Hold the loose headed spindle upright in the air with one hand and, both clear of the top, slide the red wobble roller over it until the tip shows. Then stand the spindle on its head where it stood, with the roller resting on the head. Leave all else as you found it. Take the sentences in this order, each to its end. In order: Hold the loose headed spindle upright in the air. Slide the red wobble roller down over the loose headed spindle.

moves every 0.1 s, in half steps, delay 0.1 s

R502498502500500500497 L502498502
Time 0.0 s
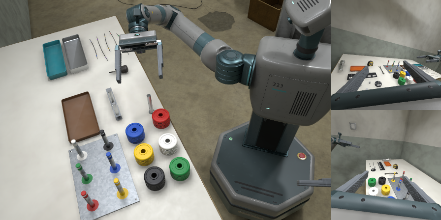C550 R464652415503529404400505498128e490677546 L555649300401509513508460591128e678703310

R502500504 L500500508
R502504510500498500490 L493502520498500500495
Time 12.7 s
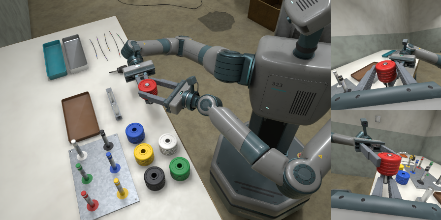C550 R467699433532526409406500467015e503718545 L464683437416512553553500585069e578691341

hold
hold
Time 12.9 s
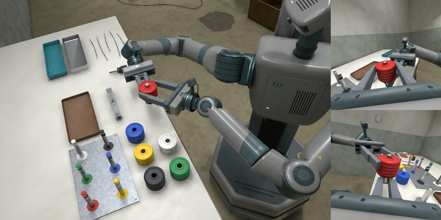C550 R467699433532526409406500467015e503718545 L463684437416512553553500585069e578692341

hold
R502506500 L504506502e498498502
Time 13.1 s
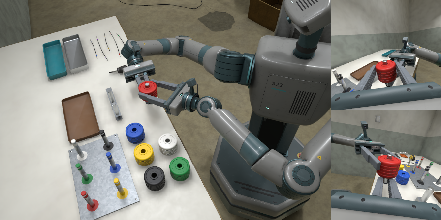C550 R467699433532526409406500467015e503718545 L463685437416512553553500585069e578692341

R502518500 L502518502
R502540502 L502540502
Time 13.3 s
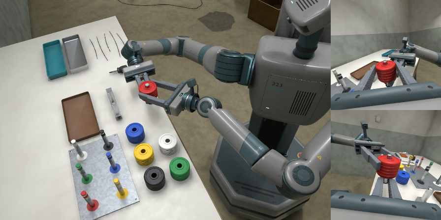C550 R467700433532526409406500467015e503718545 L463685437416512552553500585069e578692341

R500558502 L500558502
R500564502 L500564502
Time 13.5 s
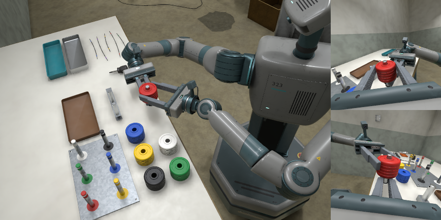C550 R466705433532526409406500467015e505721545 L463690437416512553553500585069e578696342

R500558502 L500560502
R500544502 L502544502e504548510
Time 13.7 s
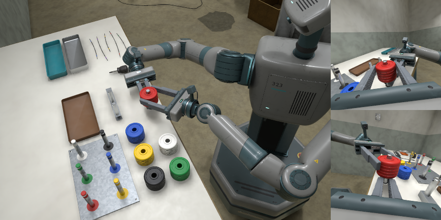C550 R466710433532526409406500467015e507723544 L463695437416512553553500585069e579701342

R502530502 L502530502e502538510
Le502528508
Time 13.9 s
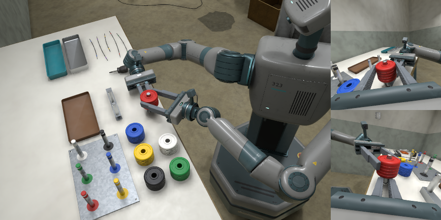C550 R466713434532526409406500467015e508725544 L463699438416512553553500585069e579705343

hold
hold
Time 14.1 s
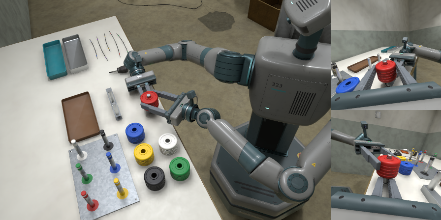C550 R466714434532526409406500467015e508725544 L463699438416512553553500585069e580706343

R502498500
hold
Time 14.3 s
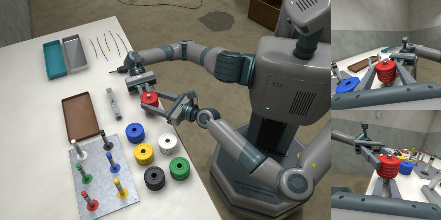C550 R466714434532526409406500467015e508725544 L463700438416512553553500585069e580706344

hold
R502498500500500500517
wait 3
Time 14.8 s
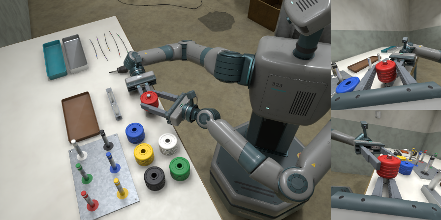C550 R466714434532526409406500467015e508725544 L463699437416512552553500585069e580706344

hold
hold
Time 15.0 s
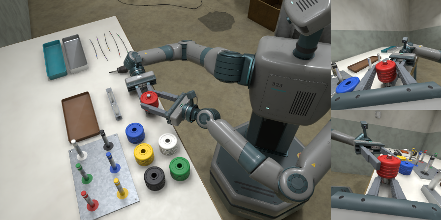C550 R466714433532526409406500467033e508725544 L463700438416512553553500585069e580706344

R502496506
R497494516
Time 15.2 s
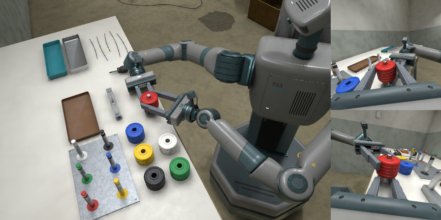C550 R466714433532526409406500467032e508725544 L463700438416512553553500585069e580706344

R492490534
R484486555e510498504
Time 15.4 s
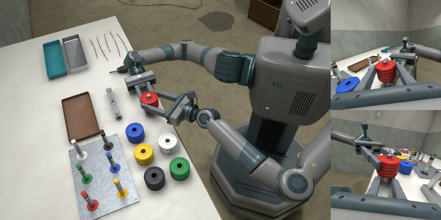C550 R465714435532526409406500467032e508724545 L463700438416512553553500585069e580706344

R479474575500500500527
R472456589
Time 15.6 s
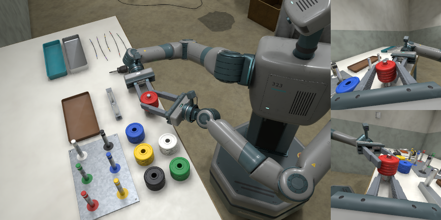C550 R464713439532526409406500467032e509724545 L463699438416512553553500585069e580706344

R472442591500500500540
R476436585500500500523
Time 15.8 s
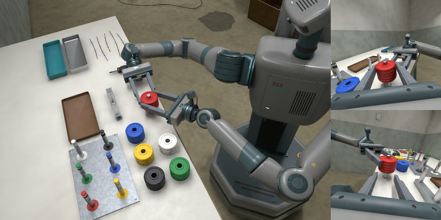C550 R461710446532526409405500467074e510723546 L463699438416512553553500585069e580706344

R481444569498498500509
R488456550
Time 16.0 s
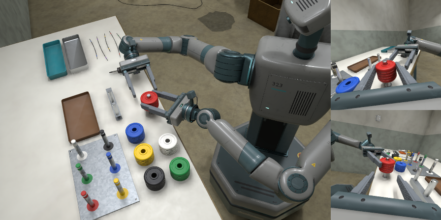C550 R459704454532526409405500467090e509718548 L463699438416512553553500585069e580706344

R493470532
R497482516500500500500
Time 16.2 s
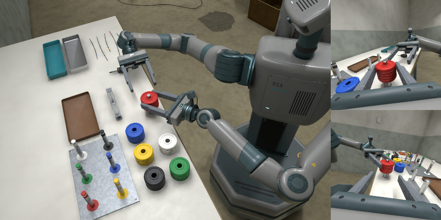C550 R458701458532525409406500467090e509716548 L463700438416512553553500585069e580706344

hold
hold
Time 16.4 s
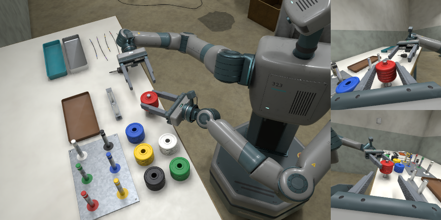C550 R457700458532526409406500467090e509716548 L463700438416512553553500585069e580706344

hold
hold
L502508500
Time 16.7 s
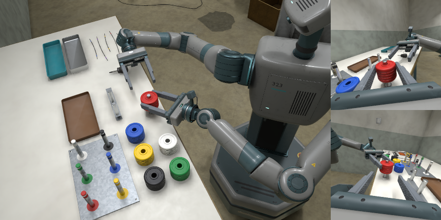C550 R457700458532526409406500467090e509716548 L463699438416512553553500585069e580706344

L502520500
L502536500e506540510
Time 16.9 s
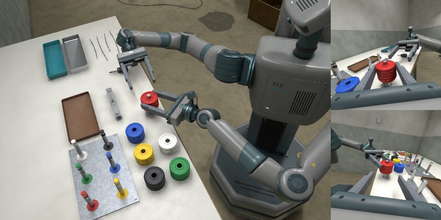C550 R457700458532526409406500467090e509716548 L463701438416512553553500585069e580707344

L502546500e509556514
L502542500e509552514
